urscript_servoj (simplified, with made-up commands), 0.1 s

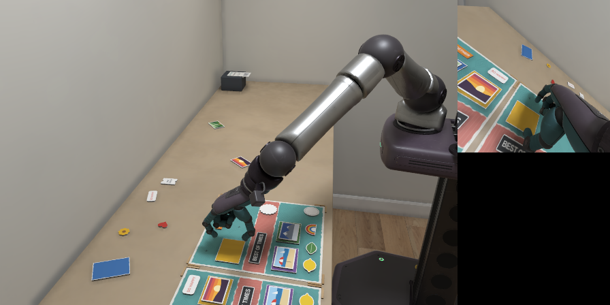R joints -66 62 -10 57 -28 43 72, 460 570 830, -4 -1 -100, 99 14 -4, 38, tips 15 10 115, 16 83 116, 6 44 74, -10 40 65, -21 39 59. Torso joints 635. Base. Camera 169 1287 1439, 33 -83 -45, -93 -37 -2
servoj([-1.1450, 1.0897, -0.1687, 0.9987, -0.4949, 0.7503, 1.2629])
rq_move(153)
set_thumb([0.015, 0.010, 0.115])
set_index([0.016, 0.083, 0.116])
set_middle([0.006, 0.044, 0.074])
set_ring([-0.010, 0.040, 0.065])
set_little([-0.021, 0.039, 0.059])
set_torso([0.635])
set_base([0.000, 0.000, 0.0000])

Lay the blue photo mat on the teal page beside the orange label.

servoj([-1.1458, 1.0940, -0.1685, 0.9924, -0.4948, 0.7539, 1.2625])
set_index([0.016, 0.084, 0.116])
set_ring([-0.010, 0.040, 0.066])
set_base([-0.001, 0.012, 0.0050])
